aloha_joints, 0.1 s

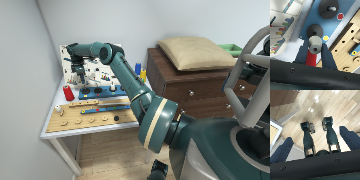R joints 123 19 -87 100 -57 97 -97, 352 -21 1063, 0 0 -100, 0 -100 0, 110. L joints 131 55 114 44 29 74 -118, 221 782 883, -1 0 -100, -57 -82 0, 29. Torso joints 283. Base. Camera -216 168 1417, 66 35 -66, 50 -87 4
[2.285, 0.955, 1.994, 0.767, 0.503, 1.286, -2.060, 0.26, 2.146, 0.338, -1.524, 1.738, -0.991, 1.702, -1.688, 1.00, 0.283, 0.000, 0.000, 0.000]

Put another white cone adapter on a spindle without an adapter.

[2.255, 0.959, 2.022, 0.786, 0.508, 1.246, -2.063, 0.19, 2.146, 0.338, -1.524, 1.738, -0.991, 1.702, -1.688, 1.00, 0.282, 0.000, 0.000, 0.000]
